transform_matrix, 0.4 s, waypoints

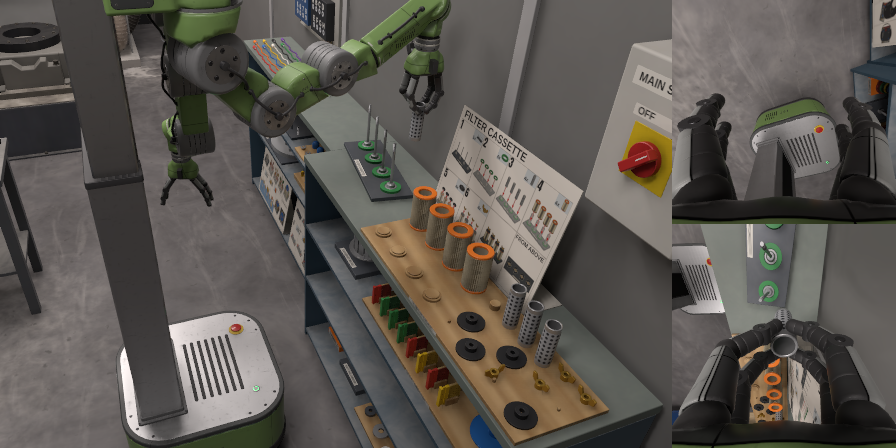R 627 -34 1024, 0 1 -100, 100 0 0, 2, tips 19 -8 146, 18 10 146, -18 11 146, -18 -10 146. L 73 430 577, 0 0 -100, 93 -36 0, 126, tips 18 74 147, 18 -74 147, -18 -74 147, -18 74 147. Base. Camera -87 -1260 1622, 31 76 -57, 93 -36 3
right matrix: 0.000 1.000 0.000 0.627 1.000 0.000 0.007 -0.034 0.007 0.000 -1.000 1.024; gripper: 0.002; thumb: 0.019 -0.008 0.146; index: 0.018 0.010 0.146; middle: -0.018 0.011 0.146; ring: -0.018 -0.010 0.146
left matrix: 0.363 0.932 0.003 0.073 0.932 -0.363 0.003 0.430 0.004 0.001 -1.000 0.577; gripper: 0.126; thumb: 0.018 0.074 0.147; index: 0.018 -0.074 0.147; middle: -0.018 -0.074 0.147; ring: -0.018 0.074 0.147
base: 0.000 0.000 0.000

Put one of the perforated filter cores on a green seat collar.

right matrix: -0.001 1.000 0.000 0.627 1.000 0.001 0.001 -0.028 0.001 0.000 -1.000 1.024; gripper: 0.000; thumb: 0.018 -0.007 0.146; index: 0.018 0.009 0.146; ring: -0.018 -0.007 0.145
left matrix: 0.363 0.932 0.003 0.073 0.932 -0.363 -0.003 0.433 -0.002 0.004 -1.000 0.575
base: -0.002 0.087 0.000
